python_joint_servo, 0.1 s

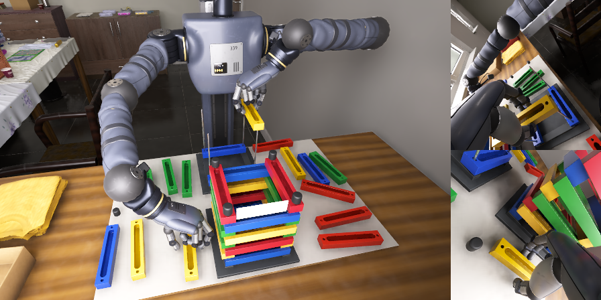R joints 81 26 -88 36 124 -68 -92, 706 -213 26, 21 -1 -98, 2 100 0, 41, tips 15 19 124, 23 75 126, 6 75 125, -10 40 66, -22 39 59. L joints 105 36 -89 109 115 -58 -18, 432 1 219, 2 -2 -100, -1 100 -2, 22, tips 15 -28 124, 24 -65 126, 6 -65 125, -10 -43 56, -22 -41 51. Torso joints 646. Base. Camera 1057 -193 564, -78 15 -61, 20 98 0
right.servo_j([1.420, 0.455, -1.538, 0.634, 2.163, -1.180, -1.614])
right.gripper.move(0.041)
right.move_thumb(0.015, 0.019, 0.124)
right.move_index(0.023, 0.075, 0.126)
right.move_middle(0.006, 0.075, 0.125)
right.move_ring(-0.010, 0.040, 0.066)
right.move_little(-0.022, 0.039, 0.059)
left.servo_j([1.833, 0.623, -1.551, 1.906, 2.002, -1.015, -0.308])
left.gripper.move(0.022)
left.move_thumb(0.015, -0.028, 0.124)
left.move_index(0.024, -0.065, 0.126)
left.move_middle(0.006, -0.065, 0.125)
left.move_ring(-0.010, -0.043, 0.056)
left.move_little(-0.022, -0.041, 0.051)
torso.move(0.646)
base.move(0.000, 0.000, 0.000)

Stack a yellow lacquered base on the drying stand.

right.move_middle(0.006, 0.076, 0.125)
right.move_little(-0.021, 0.039, 0.059)
left.servo_j([1.797, 0.630, -1.570, 1.926, 1.961, -0.984, -0.308])
left.gripper.move(0.007)
left.move_thumb(0.017, -0.053, 0.115)
left.move_index(0.022, -0.052, 0.122)
left.move_middle(0.006, -0.053, 0.121)
left.move_little(-0.021, -0.041, 0.051)
